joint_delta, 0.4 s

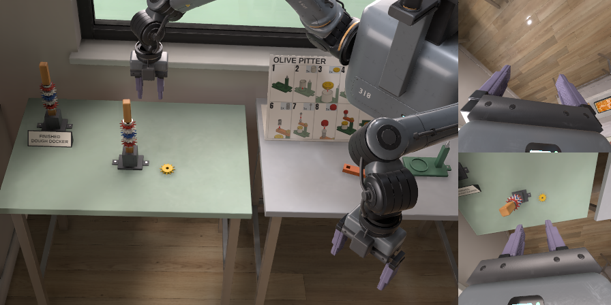R joints 141 3 132 100 37 44 121, 450 -508 315, 0 0 -100, -71 71 0, 43. L joints 136 10 -145 58 -84 60 119, 593 245 461, 0 0 -100, 0 100 0, 94. Torso joints 539. Base. Camera 1263 458 1390, -54 -44 -72, -69 72 7

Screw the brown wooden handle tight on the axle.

done
